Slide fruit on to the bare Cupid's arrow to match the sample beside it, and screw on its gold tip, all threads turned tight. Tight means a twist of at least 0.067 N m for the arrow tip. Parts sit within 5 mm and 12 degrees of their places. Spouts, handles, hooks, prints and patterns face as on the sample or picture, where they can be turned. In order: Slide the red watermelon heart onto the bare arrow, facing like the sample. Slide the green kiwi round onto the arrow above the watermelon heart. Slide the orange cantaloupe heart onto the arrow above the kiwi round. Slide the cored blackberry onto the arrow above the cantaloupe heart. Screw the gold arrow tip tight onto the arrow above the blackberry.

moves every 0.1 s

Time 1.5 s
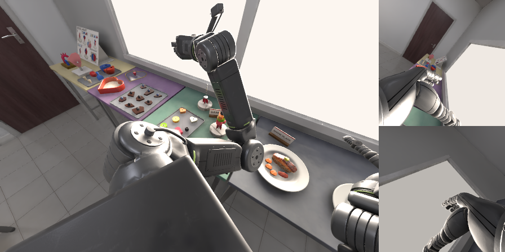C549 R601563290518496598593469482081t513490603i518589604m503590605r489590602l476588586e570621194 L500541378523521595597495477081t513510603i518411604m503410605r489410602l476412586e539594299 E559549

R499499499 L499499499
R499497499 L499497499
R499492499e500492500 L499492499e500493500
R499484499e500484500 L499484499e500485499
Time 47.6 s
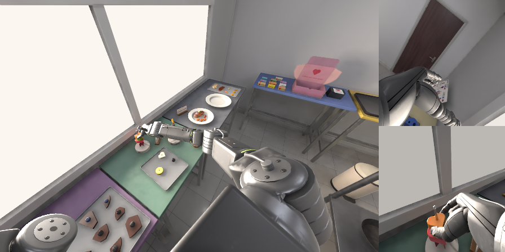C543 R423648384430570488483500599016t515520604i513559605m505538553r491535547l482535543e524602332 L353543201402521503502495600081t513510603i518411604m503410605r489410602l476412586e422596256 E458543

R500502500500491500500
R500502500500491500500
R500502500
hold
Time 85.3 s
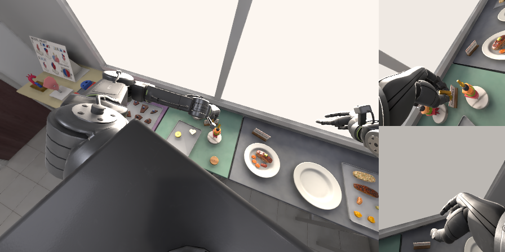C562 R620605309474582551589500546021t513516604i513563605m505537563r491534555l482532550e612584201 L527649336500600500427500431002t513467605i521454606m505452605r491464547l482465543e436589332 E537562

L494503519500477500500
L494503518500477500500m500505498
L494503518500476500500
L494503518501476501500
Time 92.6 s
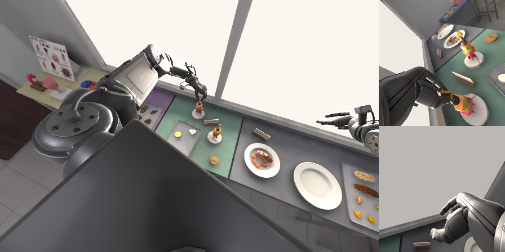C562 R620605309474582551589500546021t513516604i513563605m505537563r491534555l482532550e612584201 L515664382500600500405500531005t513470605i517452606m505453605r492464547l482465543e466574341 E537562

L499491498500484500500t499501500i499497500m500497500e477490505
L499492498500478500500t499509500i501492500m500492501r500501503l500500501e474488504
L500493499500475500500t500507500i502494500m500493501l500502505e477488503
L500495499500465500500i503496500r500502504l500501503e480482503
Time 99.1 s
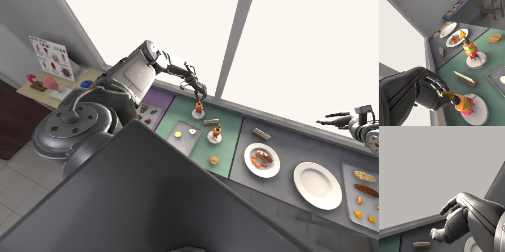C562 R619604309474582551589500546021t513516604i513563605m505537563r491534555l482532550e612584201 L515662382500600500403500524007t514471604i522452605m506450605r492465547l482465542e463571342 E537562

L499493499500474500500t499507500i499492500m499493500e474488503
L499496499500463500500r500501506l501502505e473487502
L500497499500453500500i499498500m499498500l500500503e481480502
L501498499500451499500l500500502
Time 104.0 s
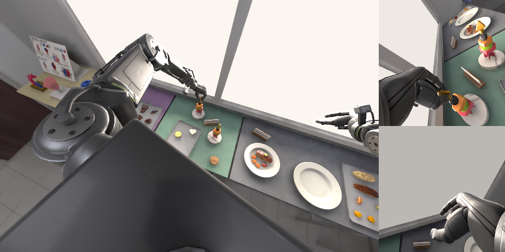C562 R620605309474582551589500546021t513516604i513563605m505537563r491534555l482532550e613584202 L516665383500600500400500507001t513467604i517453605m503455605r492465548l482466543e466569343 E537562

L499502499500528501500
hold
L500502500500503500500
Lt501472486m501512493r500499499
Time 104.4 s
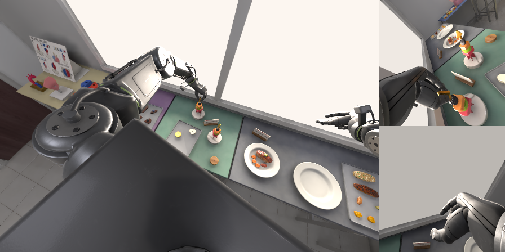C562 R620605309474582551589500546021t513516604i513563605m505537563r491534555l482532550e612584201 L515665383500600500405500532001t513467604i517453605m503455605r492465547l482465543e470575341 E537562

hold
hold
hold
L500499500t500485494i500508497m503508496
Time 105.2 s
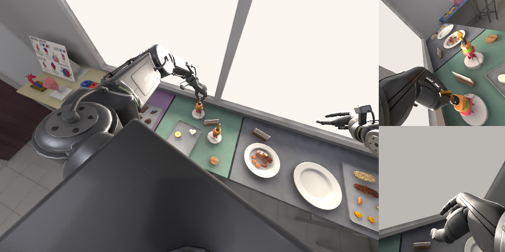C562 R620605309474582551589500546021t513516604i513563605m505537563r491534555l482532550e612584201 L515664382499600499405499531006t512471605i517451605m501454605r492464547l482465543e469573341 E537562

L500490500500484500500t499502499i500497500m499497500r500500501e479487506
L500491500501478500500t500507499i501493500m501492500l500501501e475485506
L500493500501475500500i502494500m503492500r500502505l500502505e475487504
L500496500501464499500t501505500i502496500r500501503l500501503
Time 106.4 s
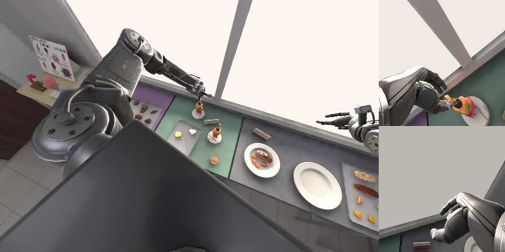C562 R620605309474582551589500546021t513516604i513563605m505537563r491534555l482532550e613584201 L516661384500600500476500403021t512478605i520444605m505444605r492467555l482467548e455565344 E537562

L498500499500440501500
L499500498500440501500e540518495
L500500498500440501500e545515493
L499500498500440501500t500500499e551512491
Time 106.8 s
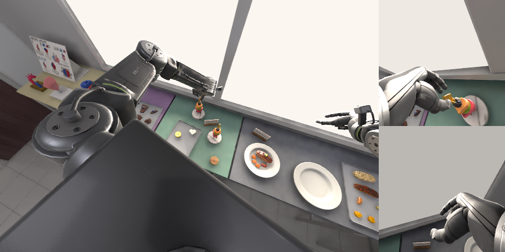C562 R620605309474582551589500546021t513516604i513563605m505537563r491534555l482532550e612584201 L515661384500600499546499411021t513477605i520444605m505444605r492467555l482467550e465572342 E537562

L499501498500442501500e553511487
L499503498500452501500t500501500e551509486
L500506499501464500500
L500508499501472500500
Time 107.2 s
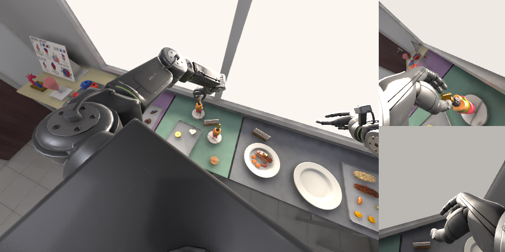C562 R619605309474582551589500546021t513516604i513563605m505537563r491534555l482532550e612584201 L515662383500600499584500445022t513478604i520444605m505444605r492467555l482467550e481575338 E537562

L500509499500477500500
L499506499500484500500
hold
hold
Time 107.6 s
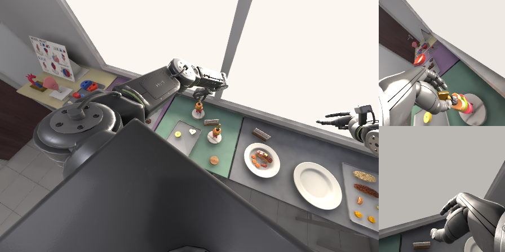C562 R619605309474582551589500546021t513516604i513563605m505537563r491534555l482532550e612584201 L515664383500600500594500465022t513478605i520444605m505444605r492467555l482467550e487580333 E537562

hold
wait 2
L499499498t500497500i500502500m500502500
L498499497t500495500i500504500m500504500
L497499496t500495500i500505500m500504500
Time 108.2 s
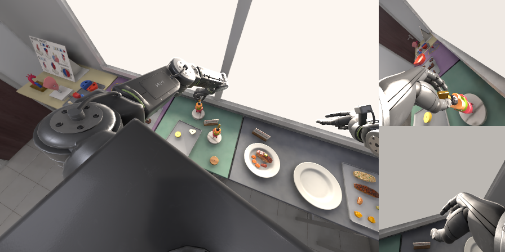C562 R619605309474582551589500546021t513516604i513563605m505537563r491534555l482532550e612584201 L515664383500600500594500465016t513475605i520447605m505446605r492467555l482467550e487580334 E537562

Lt500495500i500505500m500505500
L498499497t500495500i500505500m500505500
Lt500495500i500505500m500505500
L499499498500503500500t500495500i500505500m500505500
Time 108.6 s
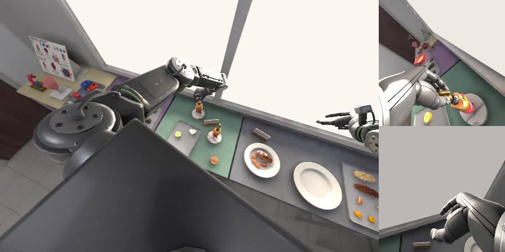C562 R620604309474582551589500546021t513516604i513563605m505537563r491534555l482532550e612584201 L515664382500600500594500465006t513470605i520451606m505452605r492467555l482467550e486580334 E537562

L499500499500519500500t499500500i499500500m500505500
L499501500500537500500m500505500
L498503500500551500500t501487495i498508497m500505497r500500499
L499503499500556500500t503476490i498514495m499509494r500500498l501500498
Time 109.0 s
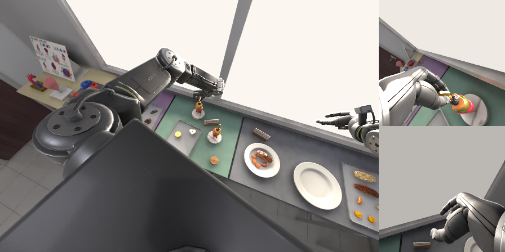C562 R620604309474582551589500546021t513516604i513563605m505537563r491534555l482532550e612584201 L515665383499600500576501435004t513470605i519453605m505454606r492467555l482467550e479575339 E537562

L499503498500557500500t504468483i497516493m499513491r500500497
L500502499499557500500t504469484m499514491
L499502499499557500500r500500498l500500498
L499503499499557499500i499515493r500500498
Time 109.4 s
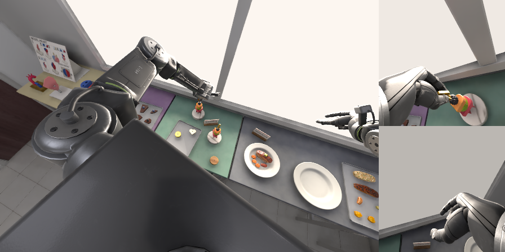C562 R620605309474582551589500546021t513516604i513563605m505537563r491534555l482532550e612584201 L515665383499600500509500400001t512467604i517454605m503454605r492467552l482467547e466570343 E537562

L499503499500557499500r500500498l500500498
L499503499500557500500
L499503499500558500500r500500498l500499498
L499503499500558500500
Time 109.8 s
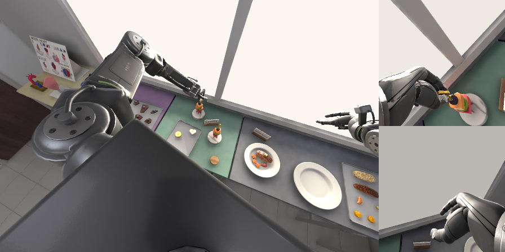C562 R620604309474582551589500546021t513516604i513563605m505537563r491534555l482532550e613584201 L516665383500600500443500418001t512468604i518454605m503454605r492467550l482466545e456567344 E537562

L499503499500557500500
L499503499500557500500m501514492r500499499l500499498
L499502499500557500500
L499502499499558500500
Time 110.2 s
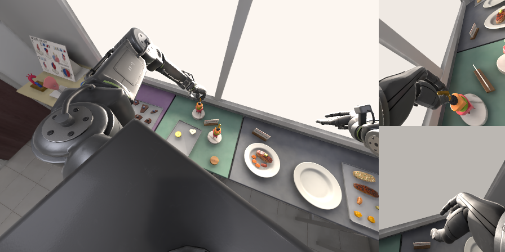C562 R620604309474582551589500546021t513516604i513563605m505537563r491534555l482532550e613584201 L516665383500600501404500472001t511468604i518454605m503455605r492466548l482465543e458565344 E537562

L499502499499557500500m501513493r499499499
L499502499500554501500
L499502498500538500500
L499502497500520500500
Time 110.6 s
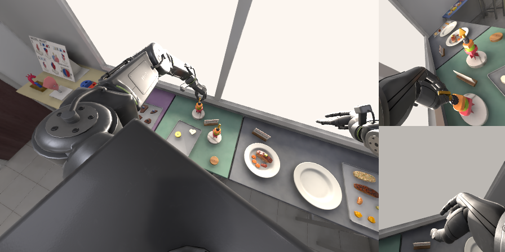C562 R620605309474582551589500546021t513516604i513563605m505537563r491534555l482532550e612584201 L515665382500600500404500528001t512468604i518455605m507453605r491465548l482465543e467573341 E537562

hold
hold
Li499512495m497516491r500499499
L499499499500500500500t505477490i499509496m497513493
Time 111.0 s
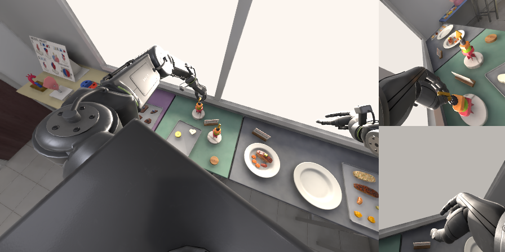C562 R620604309474582551589500546021t513516604i513563605m505537563r491534555l482532550e613584201 L515665382501600500405500532000t509467604i520457604m506452606r491465547l482465543e469574341 E537562

L500498499t502492498i499502499m499505498r500499500
L500497499t501501500i498499500m501500500r500501501
L500495499500499501500t501501500i499498500m501499500
L499493499500498501500t501501500i500498500m501498500e494496501
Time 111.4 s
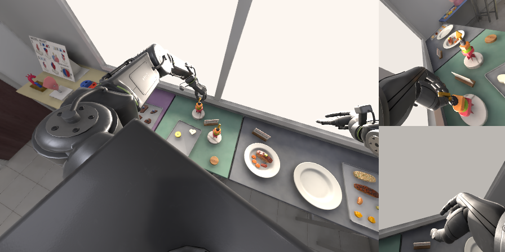C562 R620604309474582551589500546021t513516604i513563605m505537563r491534555l482532550e612584201 L515664382500600500405500531005t509470604i518454605m507451606r492465548l482465543e468573341 E537562

L499491499500491500500t501501500i500498500m501498500e486491504
L498490499500484500500t501505499i500494500m500495499r500500501l500500501e477487505
L499491500500478500500t502508499i500492500m499493499r500501503l500501501e475486504
L499493500500475500500t502506500i501492501l500501503e474488502
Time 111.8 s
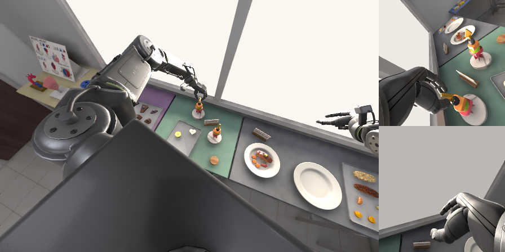C562 R620604309474582551589500546021t513516604i513563605m505537563r491534555l482532550e612584201 L515662382499600500401499513017t511476604i519448605m507445605r492466550l482466544e461569343 E537562

L500496500501465500500m499497501r500500505l501502504e476486502
L501497500501453500500m499500500r500500504l501501505e484480503
L501498499501445499500r500500503
L500498499501441498500r500500502l500500502e508477503
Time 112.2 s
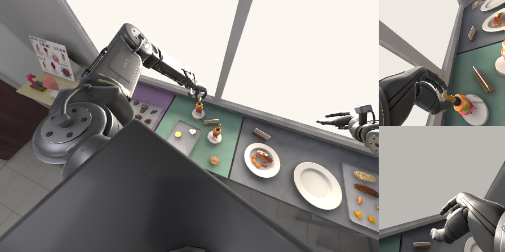C562 R620604309474582551589500546021t513516604i513563605m505537563r491534555l482532550e613584201 L516661382500600500409500459021t512478604i520444606m506444605r492466554l482467549e455562344 E537562

L499498500501441499500l500500501e506489501
L498500500500440500500l500500501e500507499
L496501499499441502500e495525497
L496501498499441502500e498535495
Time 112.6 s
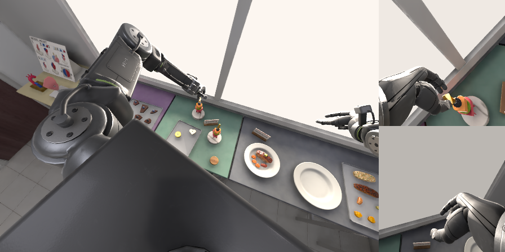C562 R620605309474582551589500546021t513516604i513563605m505537563r491534555l482532550e612584201 L515661383501600500458501409021t512478604i520444606m506444605r492466555l482467550e455562344 E537562

L496500498499441501500e510533495
L497500499500440501500e525527495
L498501499500440500500e537518495
L499501498500442501500
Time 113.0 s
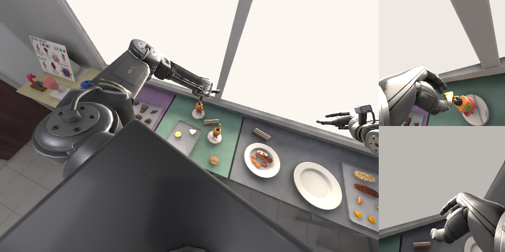C562 R620604309474582551589500546021t513516604i513563605m505537563r491534555l482532550e613584201 L515661383501600500528500404021t512478604i520444606m506444605r492466555l482467550e460571342 E537562

L500503498500452501500
L500507498500463501500e536512492
L499510499500472500500e532509492
L499509499500477500500e529506492
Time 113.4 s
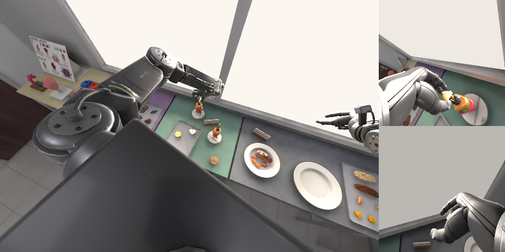C562 R619605309474582551589500546021t513516604i513563605m505537563r491534555l482532550e612584201 L514663382500600500567500426021t512478604i520444606m506444605r492466555l482467550e472575340 E537562

L499506499500484500500e520505493
Le513503496
hold
hold
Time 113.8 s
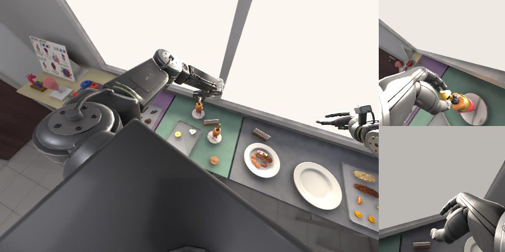C562 R619605309474582551589500546021t513516604i513563605m505537563r491534555l482532550e612584201 L514665382500600500575500433021t512478604i520444606m506444605r492466555l482467550e477576339 E537562

hold
Lt501498500i500504499m500502500
L499499500t501495500i500506499m500504500
L500499500i500505500m500504500
Lt500496500i500504500m500504500
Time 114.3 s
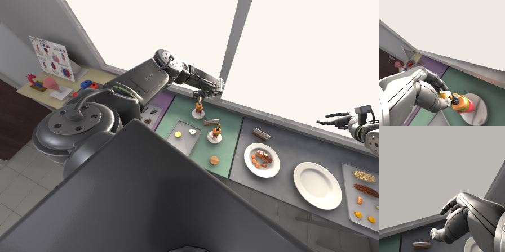C562 R620605309474582551589500546021t513516604i513563605m505537563r491534555l482532550e612584201 L515664382500600500575500433012t513473604i520450605m506448605r492466555l482467550e477576339 E537562

L500499499501500500500t500496500i500504500m500505500
L499499499i500505500
L499499499500503500500t500496500i500504500m500505500
L499499500500519500500t500496500i500499500m500505500
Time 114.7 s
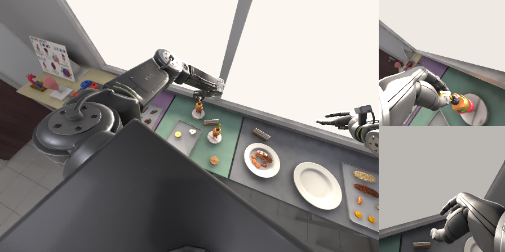C562 R620605309474582551589500546021t513516604i513563605m505537563r491534555l482532550e612584201 L515664383500600500573500432005t513470605i520453606m506453605r492466555l482467550e477576339 E537562

L499500500500537500500t500501500m500505500
L499502499500550500500t500493498i499505499m499503499
L500502499500555500500t502479491i498512496m499508495r500500498l500500498
L500502499500557500500t504468483i496518492m499514491
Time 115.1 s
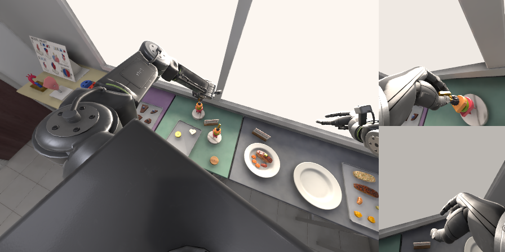C562 R620605309474582551589500546021t513516604i513563605m505537563r491534555l482532550e613584201 L515665383499600501524501403002t513469604i520455605m505455605r492466554l482467549e467572342 E537562

L500502499500557500500t505466480i496517491m499516489r500500497l501500498
L500502499499557500500m499517489l501499498
L500502499499557500500t506467481r500500498
L500503498499557499500r500500498l500500498
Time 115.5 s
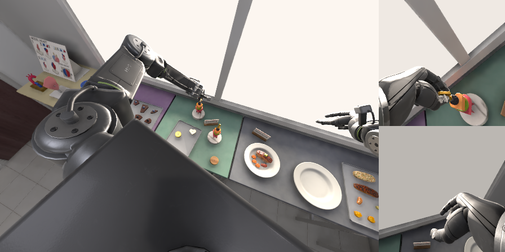C562 R620604309474582551589500546021t513516604i513563605m505537563r491534555l482532550e613584201 L516665383499600500457500410000t512468604i521456605m505455605r492466552l483466546e456569343 E537562

L500503498500557499500r500500498l500500498
L500502498500557499500
L500502498500557500500i495516492r500500498l500500498
L500502498500557500500
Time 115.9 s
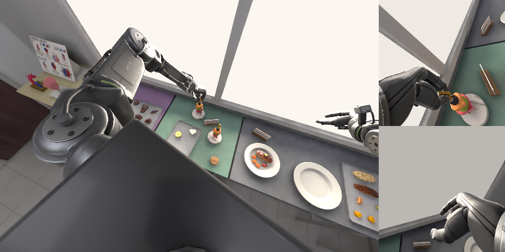C562 R620605309474582551589500546021t513516604i513563605m505537563r491534555l482532550e613584201 L516665383500600501410500457000t512468604i520456605m505455605r492466549l482466544e456565344 E537562

L500503498499557500500
L499503498499557500500m499516490r500499499l500499499
L499502498499553501500
L499502498500537501500
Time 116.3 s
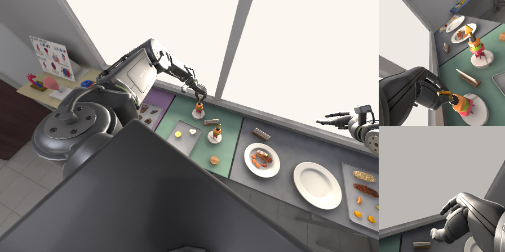C562 R620604309474582551589500546021t513516604i513563605m505537563r491534555l482532550e613584201 L516665383501600500401501515000t513468604i519455605m505455605r492466548l482466543e467570343 E537562

L500502498500519501500
Lr500499499
hold
hold
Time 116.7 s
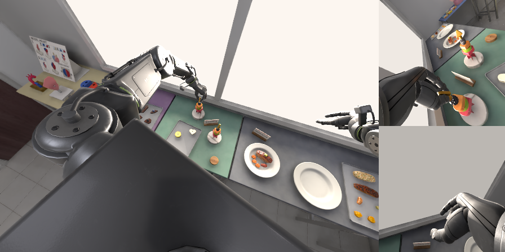C562 R620605309474582551589500546021t513516604i513563605m505537563r491534555l482532550e612584201 L515665383500600500405500531000t513468604i519455605m505455605r492465547l482465543e470574341 E537562

L499498499500500500500t504474487i497513494m499513493
L499497498t501491497i499505498m500505498
L500495498t500501500i501500500m499500500
L500493498500498500500t499501500i501499500m499499500e494496502
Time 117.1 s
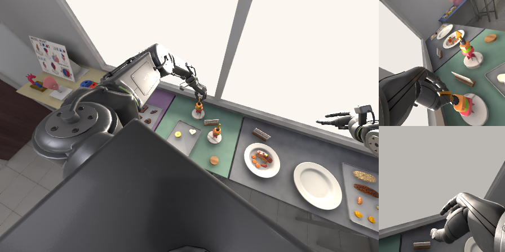C562 R620605309474582551589500546021t513516604i513563605m505537563r491534555l482532550e612584200 L515664382500600500405500532004t513471604i520454605m505454605r492465547l482465543e469573341 E537562

L499491499500491500500t499501500i500498500m500498500e486491504
L498490499500484500500t500501499i500498499m500497499e478485505
L499491499500479500500t500505500i500494500m499494500r500501501l500500501e478484505
L499493499500475499500t500507500i500492500m500492500l501502502e480484504
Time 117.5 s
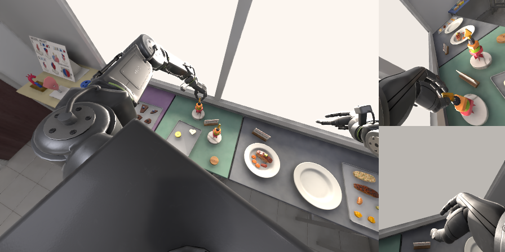C562 R620605309474582551589500546021t513516604i513563605m505537563r491534555l482532550e612584201 L515662382499600500401499517009t513473604i520451605m505450605r492465547l482465543e463568343 E537562

L500495500500465499500t500505500r500501505l500501504
L500497500500454500500i500496500l500501503
L500499499500446500500
L499499499501444500500r500500502l500500501
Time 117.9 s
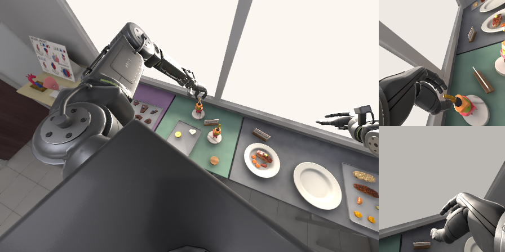C562 R620605309474582551589500546021t513516604i513563605m505537563r491534555l482532550e612584201 L516661382500600500408500460021t513477604i519444605m505444605r492466552l482467547e456562344 E537562

L499499499501443500500l500500501e494498500
L498499500501443500500r500500502l500500501e491512498
L498500499500443500500r500500502l501500503e491526496
L497500499500443501500e499531495
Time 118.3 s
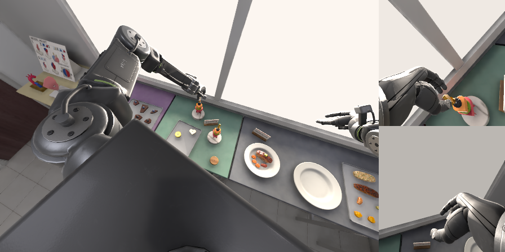C562 R620604309474582551589500546021t513516604i513563605m505537563r491534555l482532550e612584201 L516661383501600500447501415021t513477604i519444605m505444605r492466554l482467548e453563344 E537562

L497500499500443501500
L497500499500443501500
L499500499500443501500e535517496
L499500499500443501500e544513496
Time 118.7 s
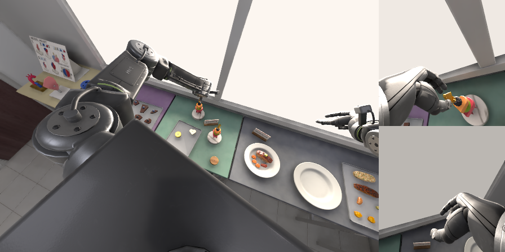C562 R620605309474582551589500546021t513516604i513563605m505537563r491534555l482532550e612584201 L515661382500600499522499402021t513477604i519444605m505444605r492466555l483467550e458572342 E537562

L499500499501443501500e549510494
L499500499501445501500e552506492
L500502499501454501500e549504490
L501505500501464500500
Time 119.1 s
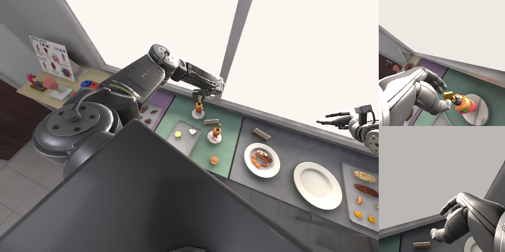C562 R620604309474582551589500546021t513516604i513563605m505537563r491534555l482532550e612584201 L514662382500600500574500433021t513477604i519444605m505444605r492466555l483467550e474574340 E537562

L500507500501472500500e533512487
L499508499500477500500e530513487
L499505499500485500500e522508490
hold
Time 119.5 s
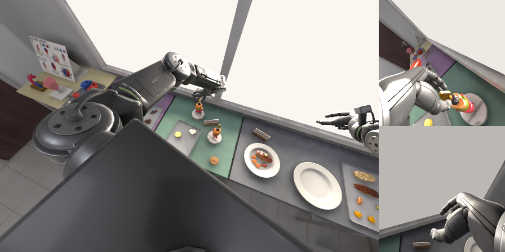C562 R619605309474582551589500546021t513516604i513563605m505537563r491534555l482532550e612584201 L514664382500600500588500453021t513477604i519444605m505444605r492466555l483467550e483577336 E537562

L499500500501498500500
hold
hold
L499499499500500500500t500499500i500502500m500503500
Lt500496500i500504500m500505500
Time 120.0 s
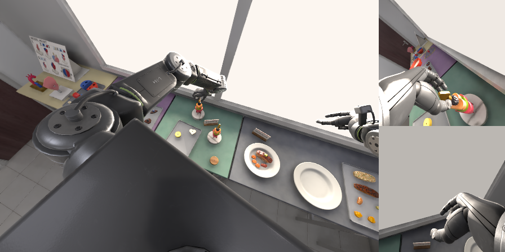C562 R620605309474582551589500546021t513516604i513563605m505537563r491534555l482532550e612584201 L514665382500600500589500455020t513477604i519445605m505444605r492466555l483467550e484577336 E537562

L499499498m500505500
Li500504500m500505500
L498499499t500497500i500504500m500505500
Li500504500m500505500
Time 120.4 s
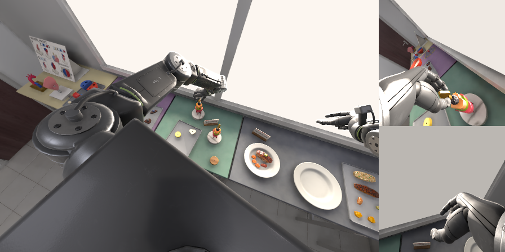C562 R619605309474582551589500546021t513516604i513563605m505537563r491534555l482532550e612584201 L514665382500600500589500455010t513473604i520450605m505451605r492466555l483467550e484577336 E537562

Lt500497500i500504500m500505500
Lt500497500i500504500m500505500
L499499499500501500500t500497500i500505500m500501499
L499500499500508500500t500496499i500503499m500504498
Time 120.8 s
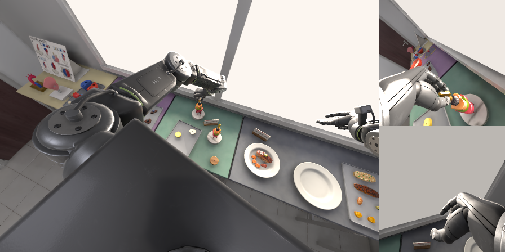C562 R620605309474582551589500546021t513516604i513563605m505537563r491534555l482532550e612584201 L514664382500600500589500455005t513471604i520453606m505455606r492466555l483467550e484577336 E537562

L500502499500516500500t502482493i498509496m499510494r500500499l500500498
L500503499500522500500t503472486i497514493m498516491r500500497
L500503499500525500500t503475488i497511494m498514492l500500498
L500503499500525500500t503473486i497512494m498516491r500500498l500500498
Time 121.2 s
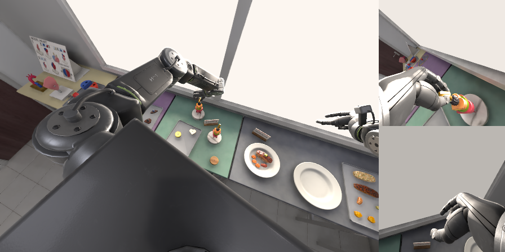C562 R620604309474582551589500546021t513516604i513563605m505537563r491534555l482532550e612584201 L514665383499600500577501437001t513469604i521456604m507454606r492466553l482467548e480575339 E537562

L500503499499525500500t504470483i496512494m497518489r500500498
L500503500499525499500t504469482m497519488r500500498l501500498
L500503499499525499500i496513493r499500498
L499503499500525499500t505470483i498514493r499500498l500500498
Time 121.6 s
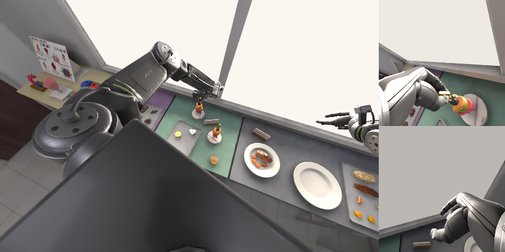C562 R620605309474582551589500546021t513516604i513563605m505537563r491534555l482532550e612584201 L515665383500600500555501416001t513468603i518455604m505454605r492466550l483467546e475572341 E537562

L499503499500524500500r500500498l500500498
L499503499500517500500
hold
hold
